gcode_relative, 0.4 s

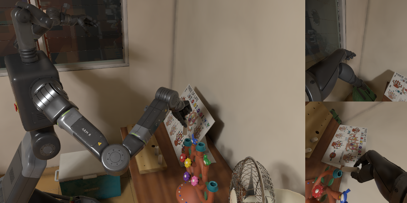R 525 -368 300, 38 -29 -88, 61 80 0, 7, tips 15 31 125, 16 61 126, 6 45 63, -10 42 56, -22 41 51. L 384 333 576, 65 -39 -66, -70 -64 -31, 96, tips 15 12 123, 21 -106 124, 4 -106 125, -13 -107 122, -28 -104 102. Base. Camera -118 -1155 971, 45 75 -49, 86 -51 1

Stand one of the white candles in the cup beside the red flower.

T1 G91 G1 X1.9 Y-14.0 Z-14.7 A0.2 B0.1 C-0.1 S0.0
T2 G91 G1 X-0.1 Y-0.5 Z0.1
